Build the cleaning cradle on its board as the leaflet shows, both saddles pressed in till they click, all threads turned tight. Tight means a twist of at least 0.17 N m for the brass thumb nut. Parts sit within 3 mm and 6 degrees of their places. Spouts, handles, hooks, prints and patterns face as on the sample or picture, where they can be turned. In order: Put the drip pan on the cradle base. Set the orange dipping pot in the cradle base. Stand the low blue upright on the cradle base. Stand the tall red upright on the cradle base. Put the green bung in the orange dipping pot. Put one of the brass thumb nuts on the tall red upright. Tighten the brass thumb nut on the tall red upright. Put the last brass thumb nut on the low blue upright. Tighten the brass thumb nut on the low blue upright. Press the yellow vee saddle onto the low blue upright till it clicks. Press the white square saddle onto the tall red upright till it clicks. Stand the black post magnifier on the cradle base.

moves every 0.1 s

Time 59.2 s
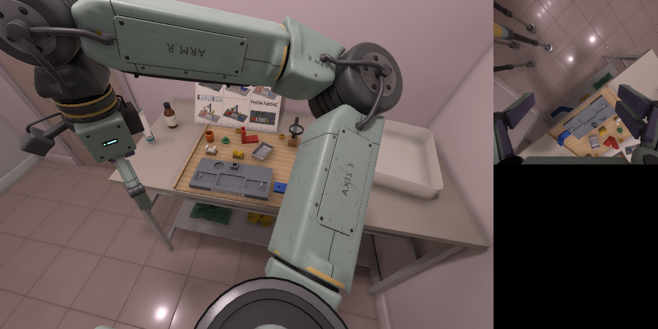C547 R448572313496600501441497581120e537536325

R500500500500500500460
R505501506500503500460
R513502516501509499460
R522506527502518498460
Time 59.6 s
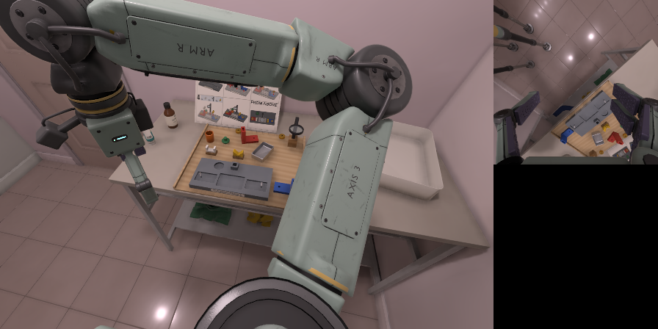C547 R451572316497600501446497584109e539536324

R529513536503528498464
R532517540504535498500
R534520542506540498500
R533520541507540499500
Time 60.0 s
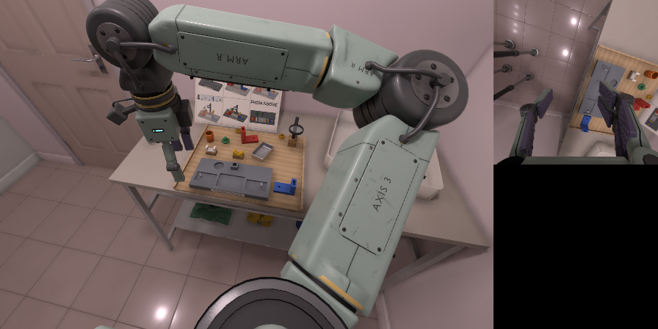C547 R466580334503600508500492600073e551535317

R534521542508541499500e520505488
R533521541508539500500e517514495
R532522540508539501500e515510493
R532522540509540502500e513503490
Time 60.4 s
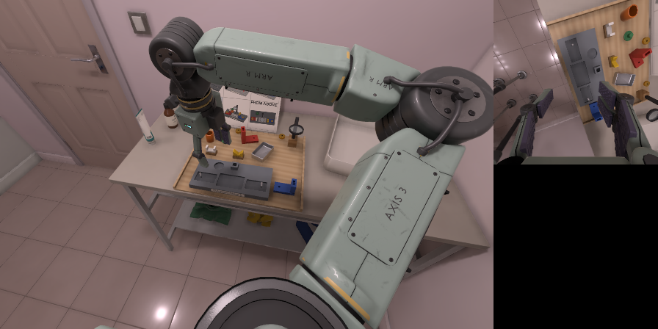C547 R480589352509598515555482581073e558538312

R533523542510540502500e511502491
R532523541511538503500e510510496
R533524541512539504500e510522502
R532524540512539505500e509522503
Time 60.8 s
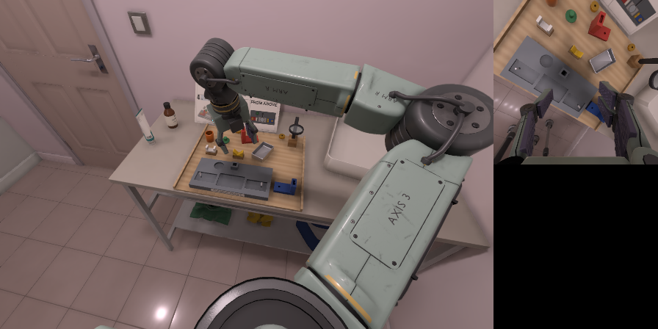C547 R494600369515596523591477534073e563543311

R531525539512538505500e507516501
R531526539513538506500e505514501
R531527540514538507500e505517502
R529528538515537508500
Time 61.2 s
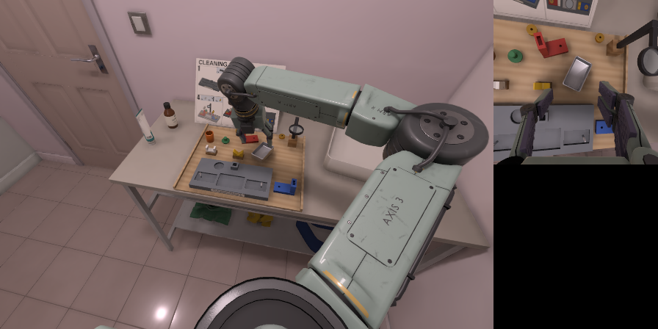C547 R507610384521593529597484483073e565550311

R525527534515535508500
R519524526512528506500
R512519517508519504500
R505511508505510502500
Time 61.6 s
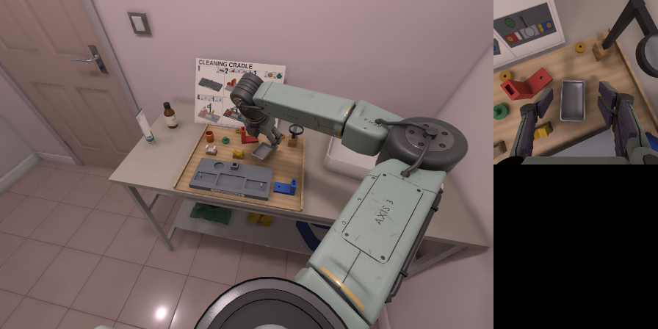C547 R516620396526590534581499442073e566557313

R501505503503504501500
hold
hold
R499500499
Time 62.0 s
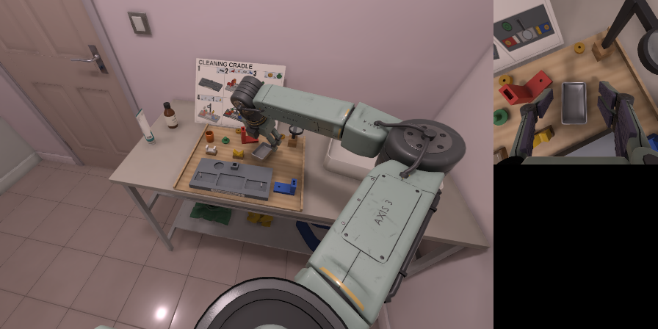C547 R516621396526590535580500441073e566558313

R495500495
R490502490500499500500
R490505490
R493508493
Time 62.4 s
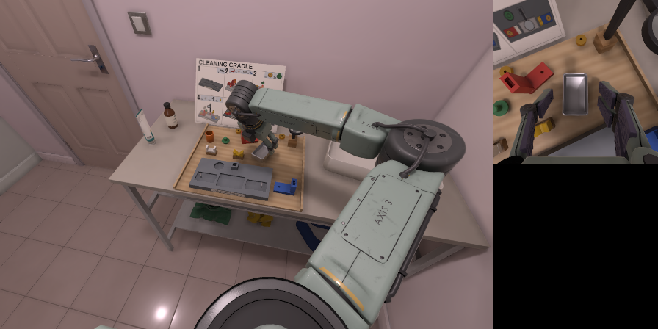C547 R512622393526590536581500441073e566558313

R496506496
hold
hold
hold
R501506501
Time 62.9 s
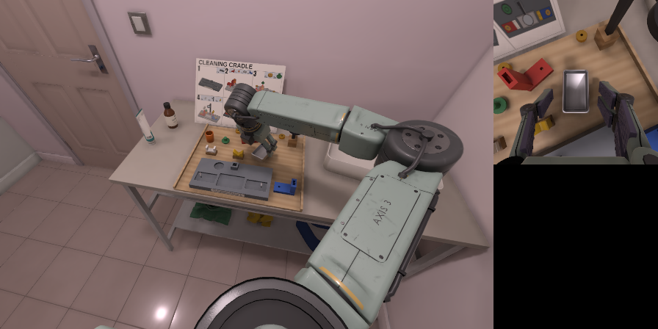C547 R512623392526590536581500441073e566559314

R501511502
R501512502
R501509502500500500472
R501506501
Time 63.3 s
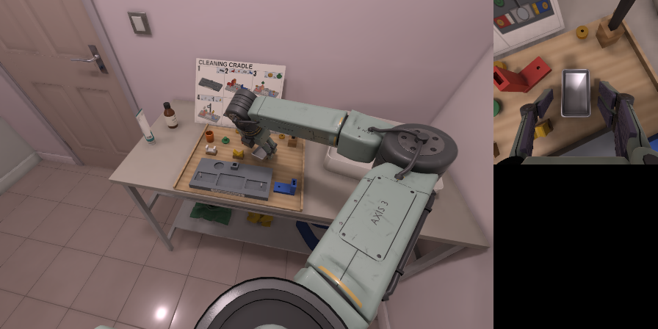C547 R512627393526590536581500441073e566561314

R501504501
hold
hold
hold
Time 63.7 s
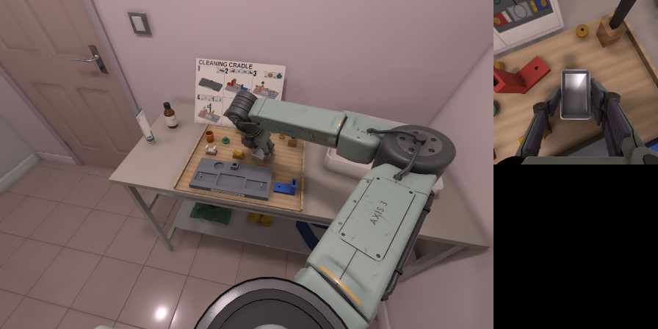C547 R512629393526590536581500441049e566562314

hold
hold
R500500500500500500495
hold
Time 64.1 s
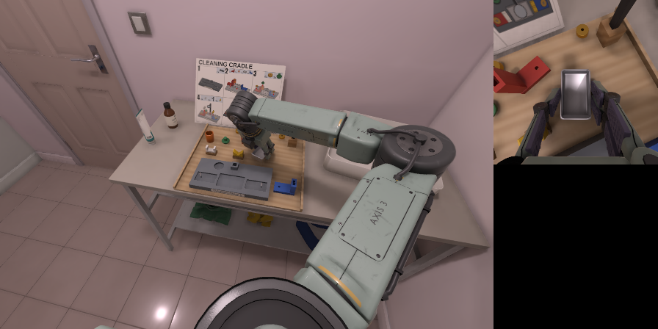C547 R512629393526590536581500441049e566562314

hold
R499490499500498500500
R498481497500496500500
R495475493500488500500
